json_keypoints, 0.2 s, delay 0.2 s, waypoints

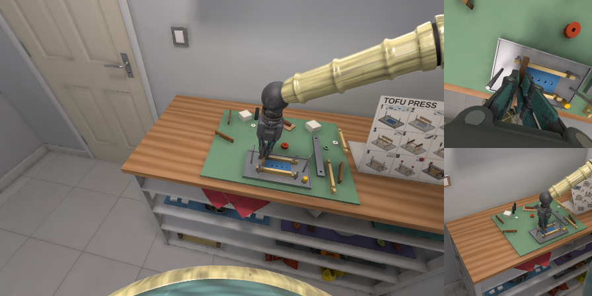R 673 -133 104, 1 0 -100, -18 -98 0, 8. Base. Camera 132 3 641, 71 3 -70, 5 -100 0
{"arm": {"points": [672.2, -132.4, 224.0, 675.8, -118.9, 104.0, 670.6, -146.8, 104.1]}, "base": [0.0, 0.0, 0.000]}

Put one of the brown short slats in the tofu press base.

{"arm": {"points": [671.7, -132.4, 200.9, 674.5, -122.8, 80.9, 670.8, -142.9, 81.0]}, "base": [0.0, 0.0, 0.001]}
